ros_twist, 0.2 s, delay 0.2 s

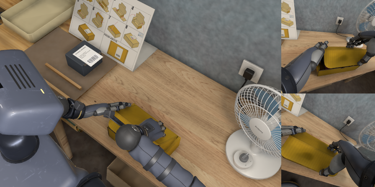R 398 -62 137, 4 11 -99, 100 -8 3, 82, tips 15 -3 124, 21 93 125, 4 95 125, -12 94 121, -28 94 107. L 374 58 107, 4 -74 -67, -100 -6 1, 30, tips 56 -104 74, 27 -143 96, 4 -154 102, -17 -145 97, -40 -122 85. Base. Camera -30 -393 1116, 46 38 -80, 64 -77 1

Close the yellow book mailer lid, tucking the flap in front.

right_twist: {linear: {x: 0.000, y: 0.000, z: 0.000}, angular: {x: 0.00, y: 0.00, z: 0.00}}
right_gripper: {position: 0.061}
right_thumb: {thumb_x: 0.000, thumb_y: 0.007, thumb_z: -0.002}
right_index: {index_x: 0.000, index_y: -0.012, index_z: -0.004}
right_middle: {middle_x: -0.001, middle_y: -0.011, middle_z: -0.001}
right_ring: {ring_x: 0.000, ring_y: 0.000, ring_z: 0.000}
right_little: {little_x: 0.000, little_y: 0.000, little_z: 0.000}
left_twist: {linear: {x: 0.000, y: 0.000, z: 0.000}, angular: {x: 0.00, y: 0.00, z: 0.00}}
left_gripper: {position: 0.029}
left_thumb: {thumb_x: 0.000, thumb_y: 0.000, thumb_z: 0.000}
left_index: {index_x: 0.000, index_y: 0.000, index_z: 0.000}
left_middle: {middle_x: 0.000, middle_y: 0.000, middle_z: 0.000}
left_ring: {ring_x: 0.000, ring_y: 0.000, ring_z: 0.000}
left_little: {little_x: 0.000, little_y: 0.000, little_z: 0.000}
cmd_vel: {linear: {x: 0.000, y: 0.000}, angular: {z: 0.00}}
